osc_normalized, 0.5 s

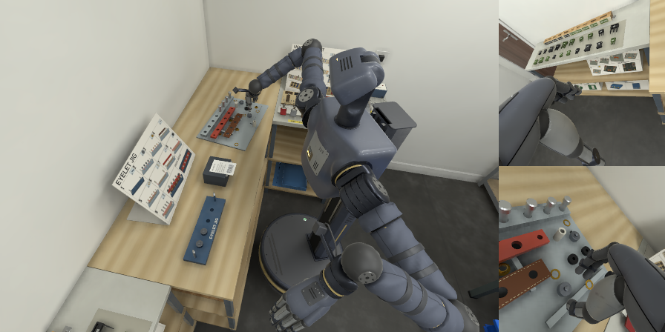R 240 -651 96, 0 0 -100, -5 -100 0, 40, tips 15 19 125, 23 74 126, 7 74 125, -10 40 66, -21 39 60. L 327 442 316, 0 0 -100, -97 -26 0, 96, tips 15 12 123, 21 -106 124, 4 -106 125, -13 -107 122, -28 -104 102. Base. Camera 475 560 990, -13 -64 -76, -98 17 2

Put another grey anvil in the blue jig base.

[-0.024, -0.043, -0.108, -0.005, -0.006, -0.015, 0.15, 0.000, 0.000, 0.000, 0.000, 0.000, 0.000, 0.000, 0.000, 0.000, 0.000, 0.000, 0.000, 0.000, 0.000, 0.000, 0.000, 0.000, 0.000, 0.000, 0.000, 0.000, -1.00, 0.000, 0.000, 0.000, 0.000, 0.000, 0.000, 0.000, 0.000, 0.000, 0.000, 0.000, 0.000, 0.000, 0.000, 0.000, 0.000, 0.000, 0.000]
